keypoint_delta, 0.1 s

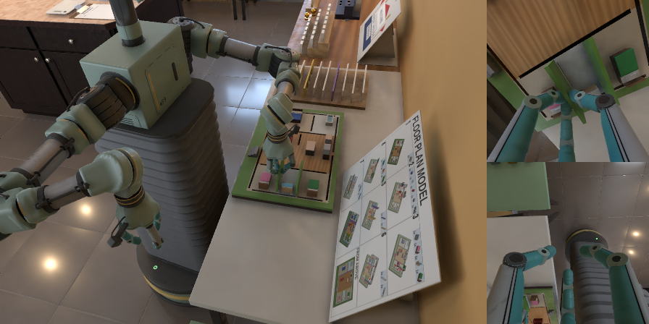R -282 718 486, 0 100 0, -68 -1 73, 44, tips 0 -30 147, 26 15 147, -26 15 147. L 54 846 812, 3 100 6, 97 -2 -25, 1, tips 0 10 145, 5 -6 143, -5 -6 143. Base. Camera 928, -5 70 71, 100 8 0

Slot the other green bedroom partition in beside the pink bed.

R500500500503500497497500504t500500500i500500500m500500500 L499505502521499491480500501t500475483i476517478m524516479 B500500500
